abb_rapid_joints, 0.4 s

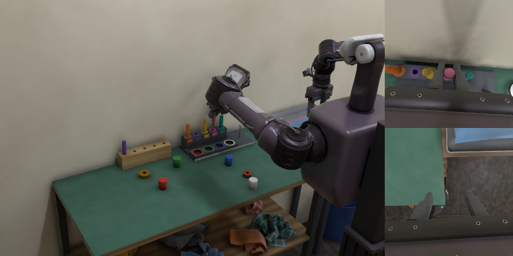R joints 135 45 -128 107 -78 27 137, 469 -250 191, 0 0 -100, 12 -99 0, 60. L joints 104 14 -113 66 -58 -10 147, 722 86 136, 58 3 -82, 5 -100 0, 16. Torso joints 664. Base. Camera -765 1017 1038, 76 -43 -49, -47 -88 4
T_ROB_R: MoveAbsJ [135.1,45.5,-128.3,107.2,-77.8,27.1,137.2], vmax, fine, tool0;
T_ROB_R: g_MoveTo 59.6;
T_ROB_L: MoveAbsJ [103.6,14.1,-112.7,66.4,-57.8,-9.9,146.7], vmax, fine, tool0;
T_ROB_L: g_MoveTo 15.8;
Set_torso [663.9];
Set_base [0.0,0.0,0.0];

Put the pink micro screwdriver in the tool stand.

T_ROB_L: MoveAbsJ [102.5,14.0,-112.9,66.1,-56.9,-10.6,146.5], vmax, fine, tool0;
T_ROB_L: g_MoveTo 0.0;
